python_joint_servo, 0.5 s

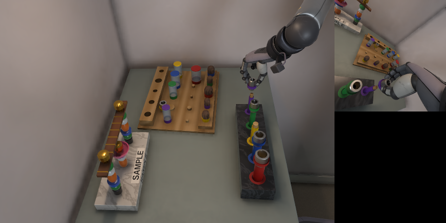R joints 132 65 54 138 -113 -88 104, 413 -194 165, 1 0 -100, 83 -56 0, 14, tips 12 26 104, 19 53 105, 5 53 105, -9 35 47. Torso joints 732. Base. Camera 475 486 687, 21 -70 -68, -98 -19 -10
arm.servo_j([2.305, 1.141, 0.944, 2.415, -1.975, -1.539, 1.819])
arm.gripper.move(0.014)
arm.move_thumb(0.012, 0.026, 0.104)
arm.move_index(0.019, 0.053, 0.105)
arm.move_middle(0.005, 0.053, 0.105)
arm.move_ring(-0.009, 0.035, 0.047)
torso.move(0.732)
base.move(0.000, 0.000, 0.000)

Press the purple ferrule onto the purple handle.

arm.servo_j([2.291, 1.126, 0.933, 2.429, -1.996, -1.542, 1.851])
arm.gripper.move(0.000)
arm.move_thumb(0.012, 0.037, 0.101)
arm.move_index(0.019, 0.047, 0.103)
arm.move_middle(0.005, 0.048, 0.103)
arm.move_ring(-0.009, 0.036, 0.047)
